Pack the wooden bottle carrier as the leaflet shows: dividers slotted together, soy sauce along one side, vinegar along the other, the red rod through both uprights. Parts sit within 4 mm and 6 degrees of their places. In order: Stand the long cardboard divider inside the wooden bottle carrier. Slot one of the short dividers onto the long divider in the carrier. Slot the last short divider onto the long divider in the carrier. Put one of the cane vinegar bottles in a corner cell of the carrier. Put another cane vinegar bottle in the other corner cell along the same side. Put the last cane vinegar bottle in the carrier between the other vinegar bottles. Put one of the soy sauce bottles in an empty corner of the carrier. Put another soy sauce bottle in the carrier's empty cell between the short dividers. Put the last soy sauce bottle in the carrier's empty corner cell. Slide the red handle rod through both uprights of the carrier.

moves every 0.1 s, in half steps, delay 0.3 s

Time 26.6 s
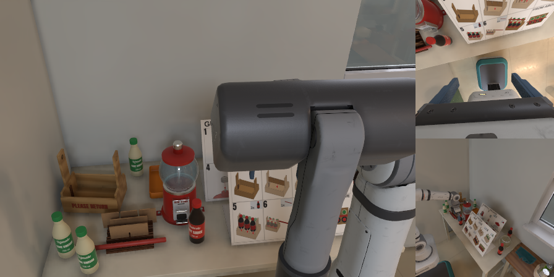C533 R544651437501600501600499499110e560568349

hold
B502500502
B509500508
B518500518
B527501530
R498502504 B536501541
B543502550
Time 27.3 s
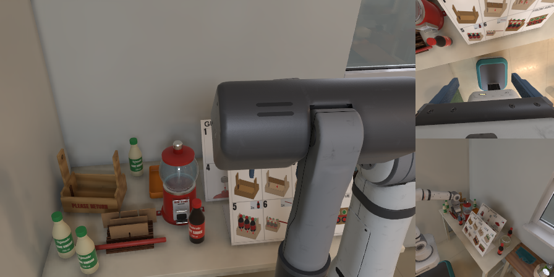C533 R543651439501600501600500499110e560568350

B549503558
B553503564
R500500498 B556504569
B555505570
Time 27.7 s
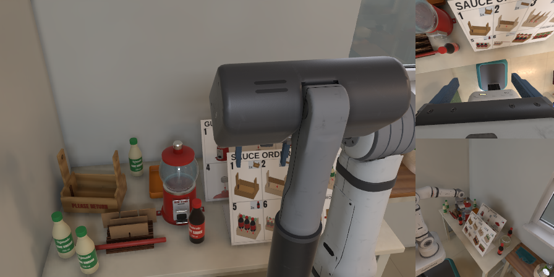C533 R534651453501600501600499507110e558568363

R498500499 B552505569
B549507563
B544508553
B537508542
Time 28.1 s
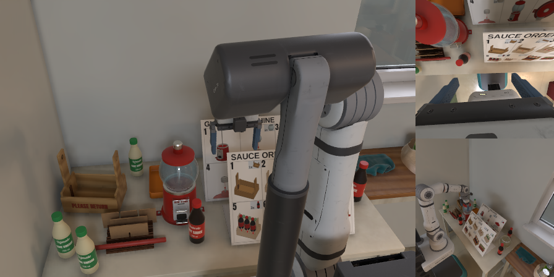C533 R517652470500600501598499521110e554568385

B529509527
B520510510
R502500501 B510510499
hold
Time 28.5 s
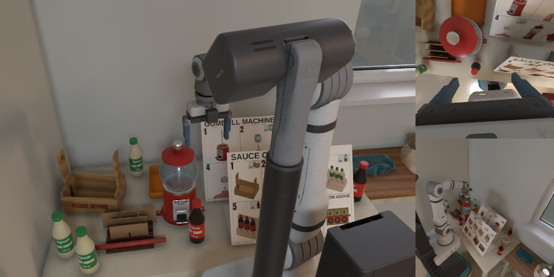C533 R498651480500600501593499536110e547568402

R504498497
hold
hold
hold
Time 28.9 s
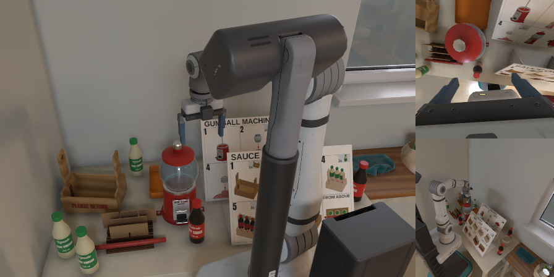C533 R496652482500600501593499537110e545568407

B500500500 E498500
E485499
E468498
E460497
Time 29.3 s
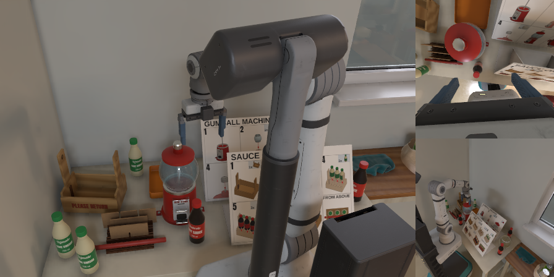C533 R496652482500600501593499537110e545568407

hold
hold
hold
hold
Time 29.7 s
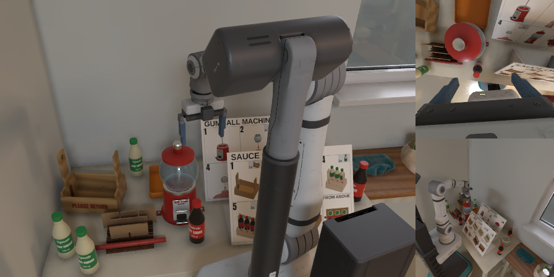C533 R496652482500600501593499537110e545568406

hold
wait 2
R480496491500494500460
R459496479500488500460
R431498461500480500460
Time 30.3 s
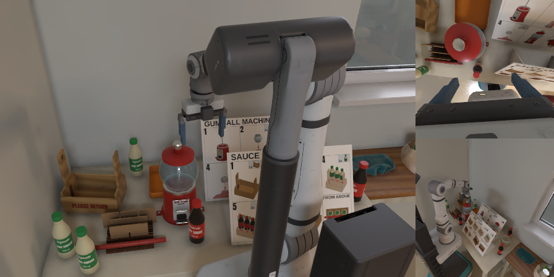C533 R496651482500600501593499537110e545568407

R415506451500476500460
R403516451500472500460
R396526459499470502460
R393534473497470501460
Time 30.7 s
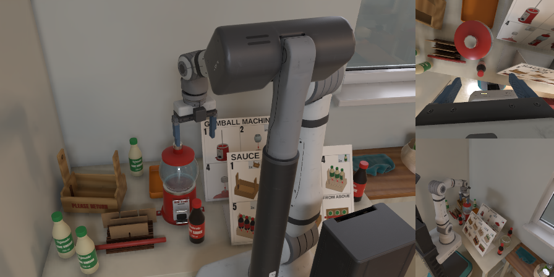C533 R488651478500600501590499544095e544568407

R393540486499470502464
R393548496500470500500
R393552503499470502500
R396556508499470502500
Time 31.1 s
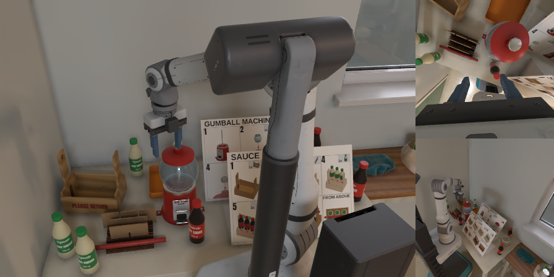C533 R468655470500600501579499561059e536569413

R397558515499468502500
R400560520499468502500
R401562523499470502500
R404562526499470502500
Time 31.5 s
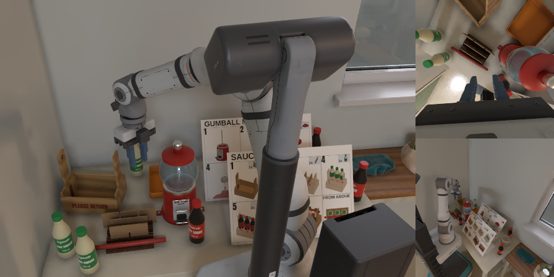C533 R446666470500600500565499576032e519574422

R405562528500470500500
R408566533502470501500
R413572537501470503500
R423580539499470502500
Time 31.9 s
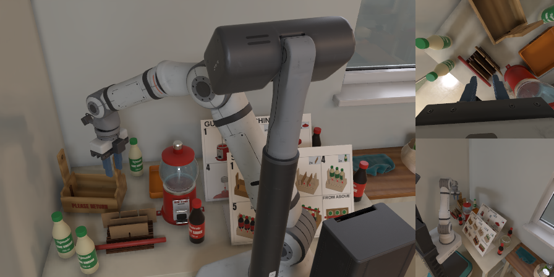C533 R426678474500600500547500588032e500584431

R434586543499470502500
R446590545499470502500
R457588544501472503500
R470574538502478501500
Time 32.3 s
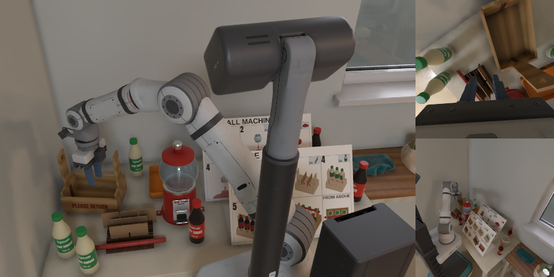C533 R409692482501600500527500596032e484599439

R482554528502484501500
R493526514
R498508506
hold
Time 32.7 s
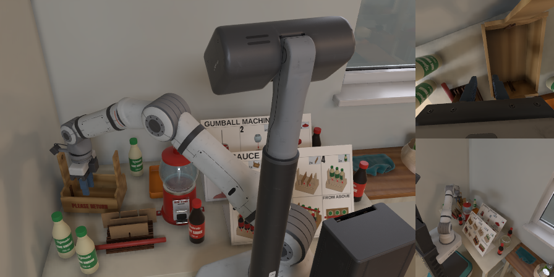C533 R399710490501600500508500600032e473615447

hold
R497516501
R493532502502498501500
R493548502
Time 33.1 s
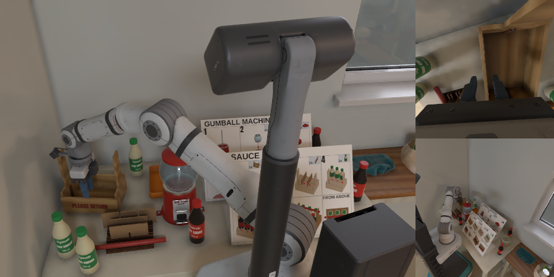C533 R398713492500600500505500600032e472618448

R494548500
R498542499
R498532499
R500516500
